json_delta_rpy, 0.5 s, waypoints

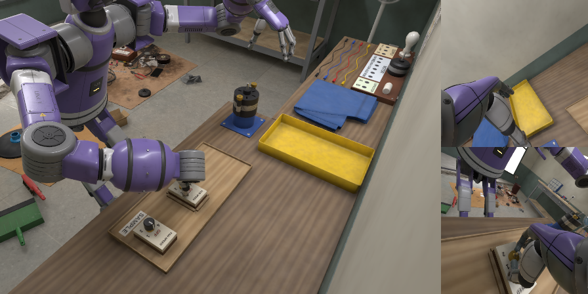R 468 -100 35, 0 0 -100, -61 79 0, 8, tips 16 30 107, 18 62 108, 7 45 63, -10 43 56. L 525 251 340, 0 0 -100, -100 0 0, 96, tips 15 12 123, 21 -106 124, 4 -106 125, -13 -107 122. Base. Camera 840 -590 761, -35 65 -67, 86 51 5

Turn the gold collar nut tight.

{"right": {"position": {"x": -0.4, "y": -0.2, "z": -0.2}, "rotation": {"roll": 0.0, "pitch": 0.0, "yaw": -7.8}, "grip": 0.00, "thumb": {"thumb_x": 4.7, "thumb_y": 21.0, "thumb_z": -11.4}, "index": {"index_x": 3.5, "index_y": -20.0, "index_z": -12.9}, "middle": {"middle_x": 0.0, "middle_y": 0.0, "middle_z": -0.1}, "ring": {"ring_x": 0.0, "ring_y": 0.0, "ring_z": -0.1}}, "left": {"position": {"x": 0.3, "y": -0.2, "z": -0.4}, "rotation": {"roll": 0.1, "pitch": 0.2, "yaw": 0.0}}, "base": {"forward": -0.4, "left": -0.1, "turn_left": 0.0}}
